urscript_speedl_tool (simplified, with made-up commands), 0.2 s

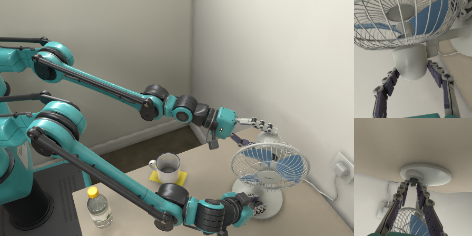R 234 884 479, 64 61 46, -59 0 81, 22. L 254 730 599, 93 23 -28, -23 97 4, 76. Camera 1590, -1 73 69, 100 1 0

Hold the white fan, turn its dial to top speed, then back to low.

right: speedl(in_tool([-0.003, -0.005, 0.001, -0.46, 0.21, -0.38]), a=5)
right: rq_move(255)
left: speedl(in_tool([0.000, 0.000, 0.000, 0.00, 0.00, 0.00]), a=5)
left: rq_move(108)
